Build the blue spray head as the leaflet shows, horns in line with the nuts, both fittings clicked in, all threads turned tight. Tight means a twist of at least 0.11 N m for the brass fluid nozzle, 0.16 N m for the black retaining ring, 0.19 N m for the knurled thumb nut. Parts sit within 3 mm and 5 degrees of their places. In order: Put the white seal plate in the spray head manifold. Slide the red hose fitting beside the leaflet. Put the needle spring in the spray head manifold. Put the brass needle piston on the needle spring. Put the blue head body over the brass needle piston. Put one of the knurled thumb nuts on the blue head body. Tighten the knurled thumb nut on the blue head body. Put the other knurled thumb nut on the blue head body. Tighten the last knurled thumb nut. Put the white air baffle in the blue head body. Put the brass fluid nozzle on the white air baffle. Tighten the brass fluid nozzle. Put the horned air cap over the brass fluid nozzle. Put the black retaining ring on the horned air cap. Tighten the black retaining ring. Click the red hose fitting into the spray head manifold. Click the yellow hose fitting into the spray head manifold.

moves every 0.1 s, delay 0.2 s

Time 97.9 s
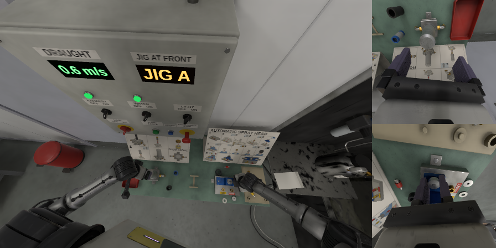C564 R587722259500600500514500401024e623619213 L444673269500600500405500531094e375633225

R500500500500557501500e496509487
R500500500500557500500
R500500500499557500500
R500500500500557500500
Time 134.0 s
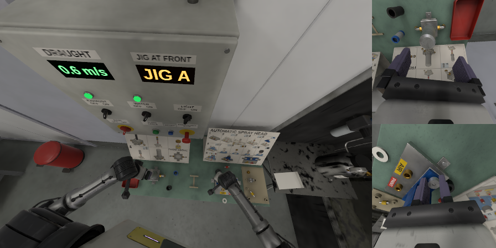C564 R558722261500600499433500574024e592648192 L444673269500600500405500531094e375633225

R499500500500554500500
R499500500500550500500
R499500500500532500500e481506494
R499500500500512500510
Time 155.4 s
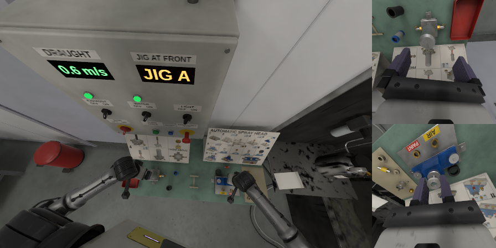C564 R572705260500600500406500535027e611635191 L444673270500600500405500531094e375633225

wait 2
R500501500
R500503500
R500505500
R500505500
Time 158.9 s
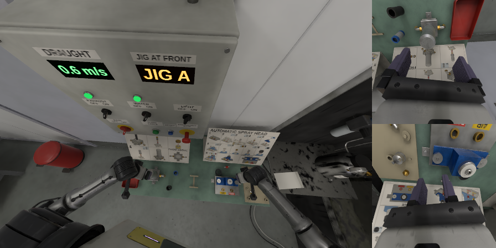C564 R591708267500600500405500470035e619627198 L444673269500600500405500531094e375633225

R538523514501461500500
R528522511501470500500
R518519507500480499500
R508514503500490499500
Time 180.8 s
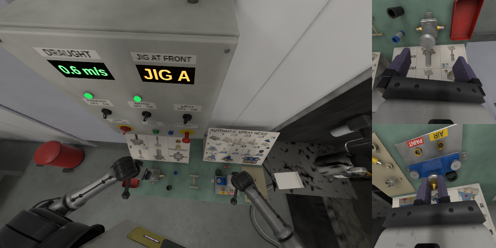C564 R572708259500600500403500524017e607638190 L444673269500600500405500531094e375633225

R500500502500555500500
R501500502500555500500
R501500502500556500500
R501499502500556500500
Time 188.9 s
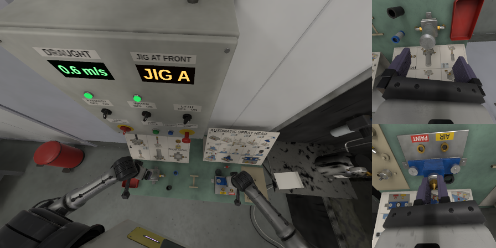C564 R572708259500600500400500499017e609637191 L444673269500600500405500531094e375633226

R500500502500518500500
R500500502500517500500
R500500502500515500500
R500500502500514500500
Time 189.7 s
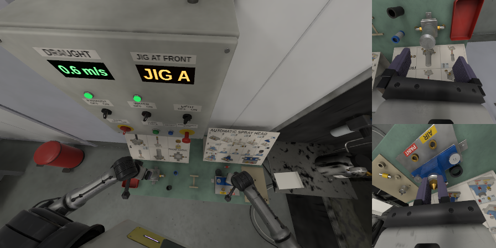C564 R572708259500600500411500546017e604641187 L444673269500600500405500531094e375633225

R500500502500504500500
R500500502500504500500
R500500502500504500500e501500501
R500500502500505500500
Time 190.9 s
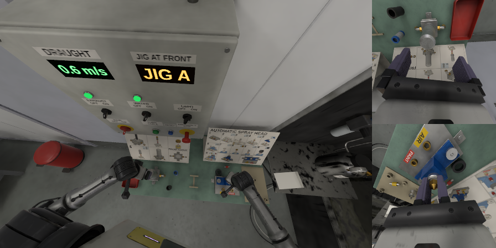C564 R572708259500600500424500565017e601642186 L444673269500600500405500531094e375633226

R500500501500497500500
hold
hold
hold
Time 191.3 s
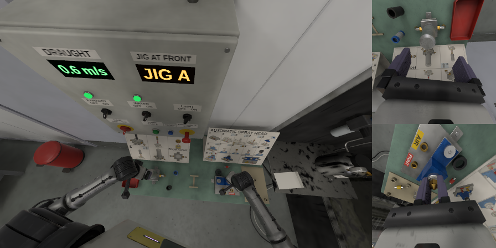C564 R572708259500600500430500571017e600643185 L444673269500600500405500531094e375633226

hold
R500500501500505500500
R500500501500510500500
R500500501500513500500
R500500501500513500500
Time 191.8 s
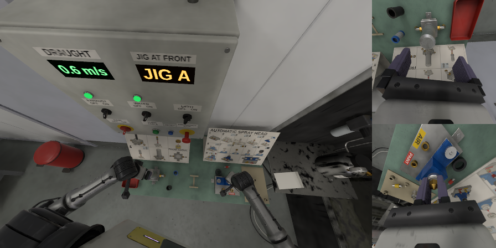C564 R572708259500600500429500570017e600643185 L444673269500600500405500531094e375633225

R500500501500513500500
R500500501500512500500
R500500501500508500500
R500500501500504500500
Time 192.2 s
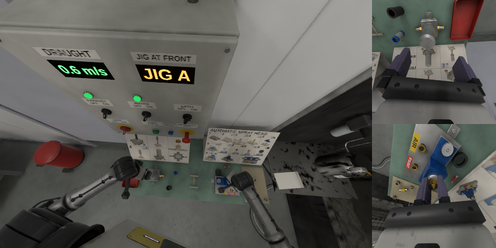C564 R572708260500600500442500582017e597644184 L444673269500600500405500531094e375633225

hold
R500500501500501500510
hold
hold
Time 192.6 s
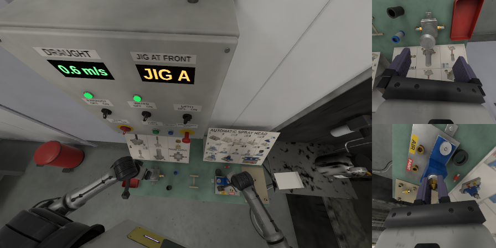C564 R572708260500600499448500585017e596645184 L444673269500600500405500531094e375633225

hold
hold
R500500499
hold
hold
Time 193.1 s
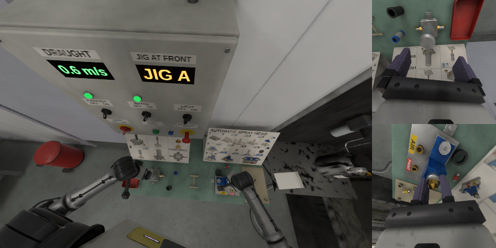C564 R572708260500600499448500586027e596645184 L444673269500600500405500531094e375633225

R500500500500500500481
hold
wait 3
R500500500
R500500500500501500500
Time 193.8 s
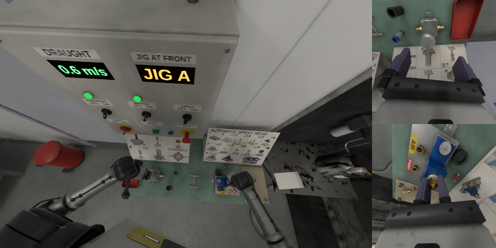C564 R572708260500600499448501586018e596645183 L444673269500600500405500531094e375633225

R500500500500505500500
R500500500500509500500
R500500500500508500500
hold
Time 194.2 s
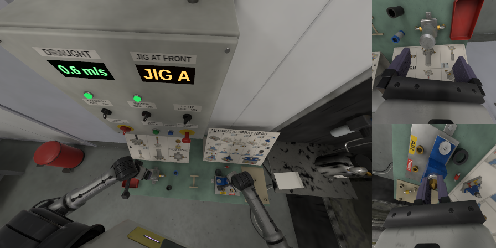C564 R572708259500600499451501587017e596645183 L444673269500600500405500531094e375633225

hold
hold
hold
R500500500500501500510
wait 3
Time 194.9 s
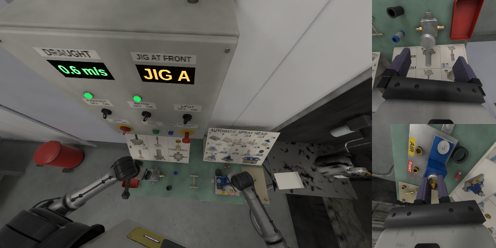C564 R572708260500600499455500589017e595646183 L444673269500600500405500531094e375633225

hold
hold
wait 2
R500494500
R500486500
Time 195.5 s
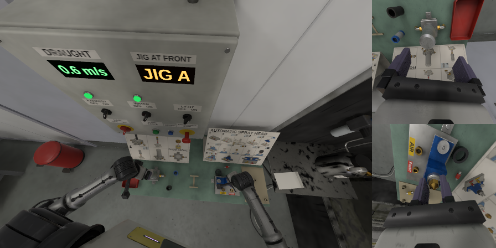C564 R572708260500600499456500590027e595646183 L444673269500600500405500531094e375633225

R503477501
R509475501500501500500
R521484502500504500500
R532498502500506500511e515490498
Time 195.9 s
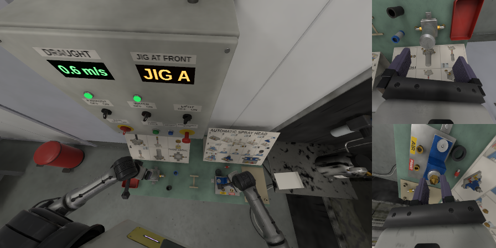C564 R572703260500600499456500590027e596645182 L444673269500600500405500531094e375633225

R542511502500508500500
R548518502500509500500
R550522503500509500500
R549523503501508500500
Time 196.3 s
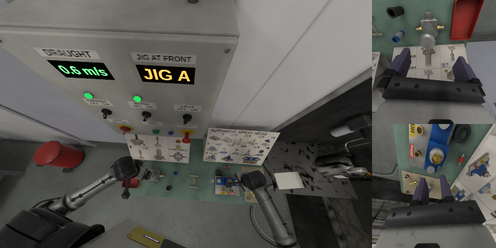C564 R585700260500600500463500593027e602641182 L444673270500600500405500531094e375633225

R546523503501508499500
R541523502500508499500
R530523502500506500500
R518522502
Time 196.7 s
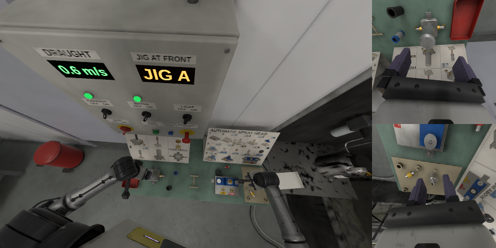C564 R605710262500600500475500597038e604640183 L444673269500600500405500531094e375633225

R507516500
R502509500500500499500
hold
hold
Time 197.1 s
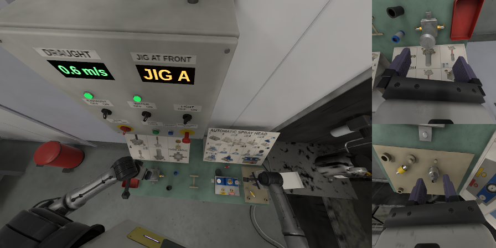C564 R614719262499600500480500598038e603641188 L444673270500600500405500531094e375633225

R499500500
hold
hold
hold
R500505500
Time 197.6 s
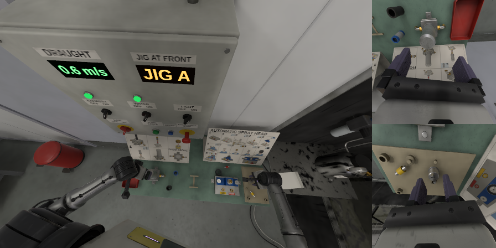C564 R614720262500600500480500598038e603641188 L444673269500600500405500531094e375633225

R500510499
R499515499
R499517499
R500514500
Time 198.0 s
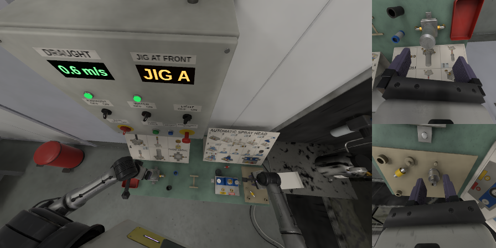C564 R614722262500600500480500598038e602642189 L444673270500600500405500531094e375633225

R500508500
hold
hold
R500500500500500500476
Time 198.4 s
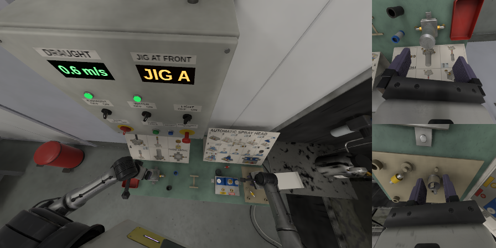C564 R614727262500600500480500598038e600643191 L444673270500600500405500531094e375633225

hold
hold
hold
hold
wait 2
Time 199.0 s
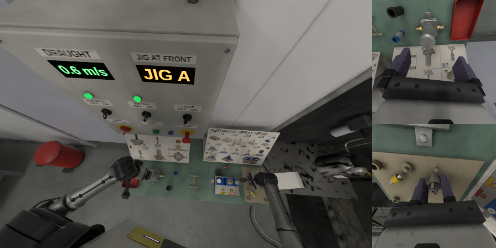C564 R614727262500600500480500598026e600643191 L444673269500600500405500531094e375633225

hold
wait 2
R500493500500501500500
R497485500
R489476499500503500500
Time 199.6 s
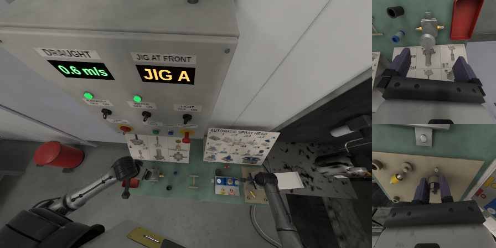C564 R614727262500600500481500598024e600643191 L444673270500600500405500531094e375633225

R477470498500506500500
R464467498500510500500e498500482
R455467498500513500500
R452468498500514501500
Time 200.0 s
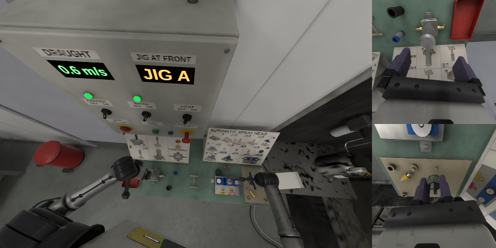C564 R607716261500600500487500599024e601642186 L444673269500600500405500531094e375633225

R450469498500514501500
R450471498500514500500
R452476498499513500500
R460487498499511501500
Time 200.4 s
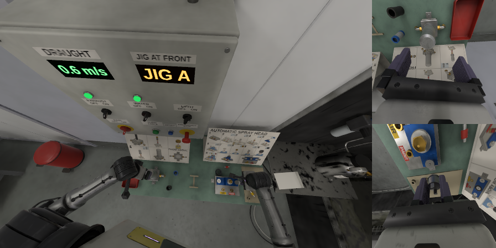C564 R588703260500600501507499600024e596645180 L444673269500600500405500531094e375633225

R471498499500508501500
R485504500500504500500
R494505500
R500504500
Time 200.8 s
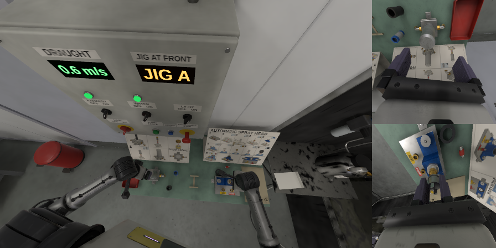C564 R573698260500600500521500598024e586649179 L444673269500600500405500531094e375633225

hold
hold
hold
hold
R499502500
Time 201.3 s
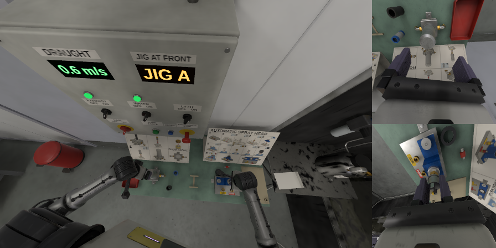C564 R572700260500600500521500598024e585650179 L444673270500600500405500531094e375633225

R498504499
R498505499
R499506500
R500506500
R500506500
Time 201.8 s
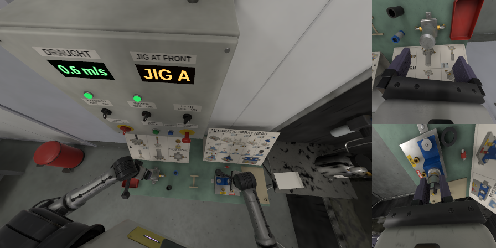C564 R572701260500600500521500598024e584650179 L444673269500600500405500531094e375633225

R500506500
R500506500
R500504500
hold
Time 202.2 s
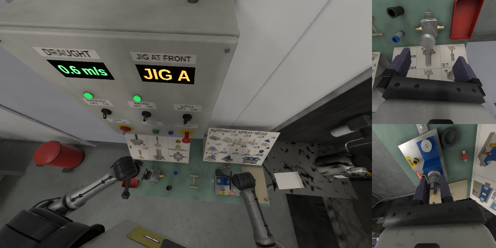C564 R572704260500600500521500598024e583651179 L444673269500600500405500531094e375633225

R500500500
hold
R500500500500500500510
hold
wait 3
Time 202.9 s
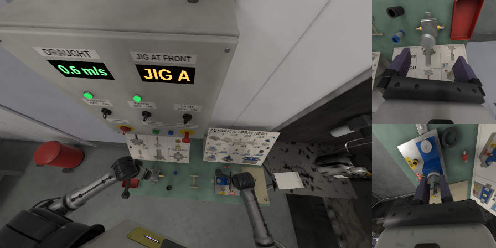C564 R572705260500600500521500598024e583651179 L444673270500600500405500531094e375633225

hold
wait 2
R500493500e505498500
R500486501500499500500
R500478502500494500500
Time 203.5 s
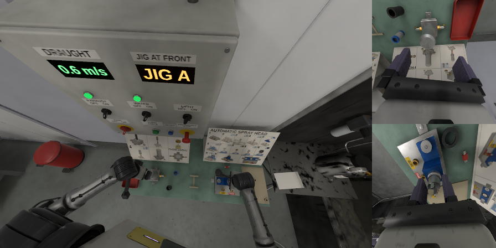C564 R572705260500600500521500598034e583651179 L444673269500600500405500531094e375633225

R498475504500487500500
R494481509500473500500
R491490513500460500518
R490497516500452500500
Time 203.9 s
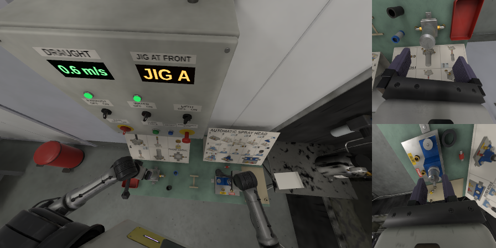C564 R571697260500600500512500599034e587649180 L444673269500600500405500531094e375633225

R489501516500448500500
R488505517500446500500
R488509516500448500500e518489530
R489519515500453500500
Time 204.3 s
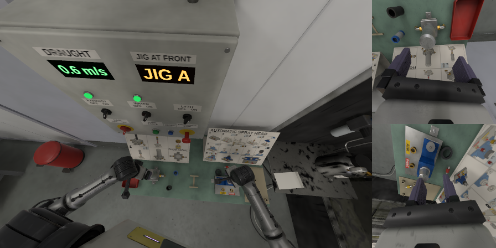C564 R567694266500600500449500586043e596646190 L444673269500600500405500531094e375633225

R492531513500459500500
R493543510500468501500
R494548507500475501500
R495545505500482500500
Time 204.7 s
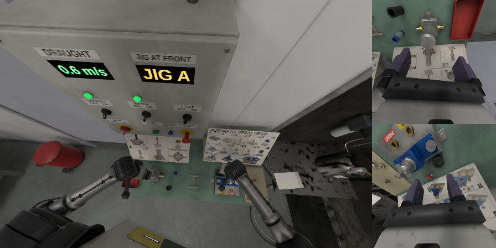C564 R563703273501600500406501534052e600643201 L444673270500600500405500531094e375633225

R497536503500488500500
R498522502500494500500
R500511501
R500505500
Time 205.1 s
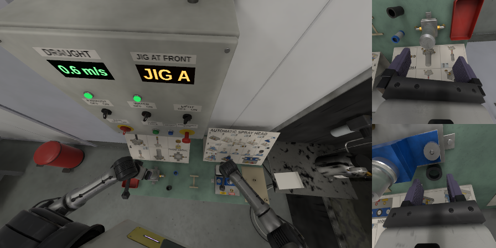C564 R561721275500600500400500506052e595645207 L444673270500600500405500531094e375633225

R500502500501500500500
hold
hold
R501503499
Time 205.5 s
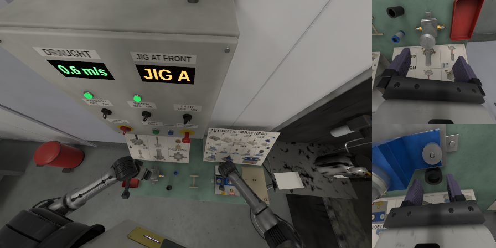C564 R561724275500600500400500504052e594646208 L444673270500600500405500531094e375633225

R501508499
R500513499
R499514500
R499511500
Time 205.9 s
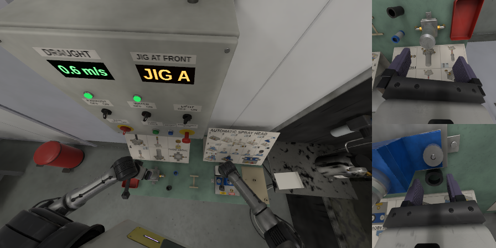C564 R561726275500600500400500504052e593646208 L444673269500600500405500531094e375633225

R500506500
hold
R501501500
R500500500500500500477
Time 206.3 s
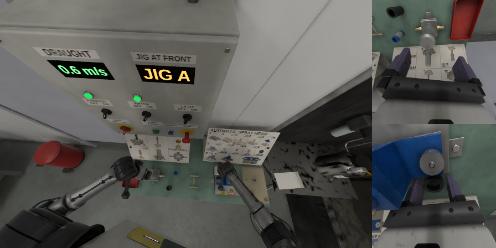C564 R561730275500600500400500504052e591647209 L444673269500600500405500531094e375633225

R500500500
hold
hold
hold
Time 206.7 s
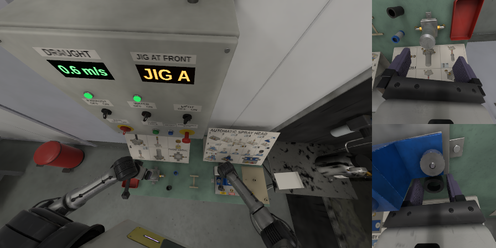C564 R561730275500600500400500504048e591647209 L444673270500600500405500531094e375633225

hold
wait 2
R500493500
R500485500
R501472499499496500500
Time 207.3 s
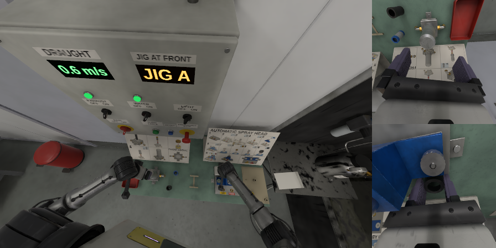C564 R561730275500600500400500504040e591647209 L444673269500600500405500531094e375633225

R503461497499491500500
R506452493500481500500
R508449489500471500500e538475496
R511449485500461500500
